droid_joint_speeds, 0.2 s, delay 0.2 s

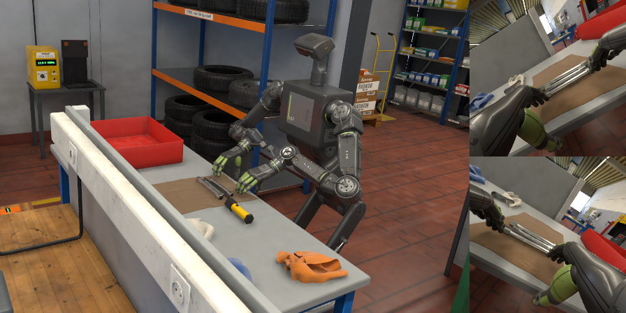R joints 20 36 -59 133 -12 -79 72, 399 -78 868, 31 17 -93, 95 -1 32, 81, tips 15 -1 125, 21 95 126, 4 95 126, -13 96 122, -28 96 107. L joints 29 40 -69 133 -10 -80 80, 396 77 865, 30 -18 -94, -95 0 -30, 81, tips 15 2 124, 21 -95 125, 4 -95 125, -13 -96 121, -28 -96 106. Torso joints 431. Base. Camera 1420 1486 1670, -52 -78 -36, -84 53 8

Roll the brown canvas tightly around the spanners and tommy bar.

[-0.03, 0.00, -0.01, -0.07, -0.04, 0.08, 0.03, 0.15, 0.000, 0.000, 0.000, 0.000, 0.000, 0.000, 0.000, 0.000, 0.000, 0.000, 0.000, 0.000, 0.000, 0.000, 0.000, -0.03, 0.00, -0.01, -0.07, -0.05, 0.08, 0.03, 0.15, 0.000, 0.000, 0.000, 0.000, 0.000, 0.000, 0.000, 0.000, 0.000, 0.000, 0.000, 0.000, 0.000, 0.000, 0.000, 0.000, 0.000, 0.000, 0.00]
